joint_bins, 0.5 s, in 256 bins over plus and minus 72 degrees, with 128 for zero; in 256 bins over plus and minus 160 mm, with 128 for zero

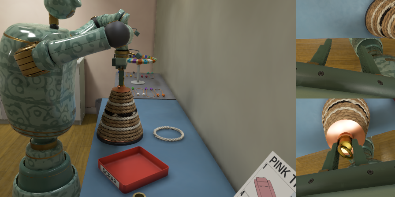R joints 119 6 -97 103 -101 97 -113, 375 45 285, 1 0 -100, -3 -100 0, 28. L joints 146 65 -112 126 158 -119 89, 357 282 368, 1 0 -100, -19 -98 0, 58. Torso joints 303. Base. Camera 438 -1167 598, 6 95 -31, 100 -4 6

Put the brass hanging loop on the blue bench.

132 128 124 128 134 123 38 0 128 128 128 128 128 128 128 134 128 128 128 128
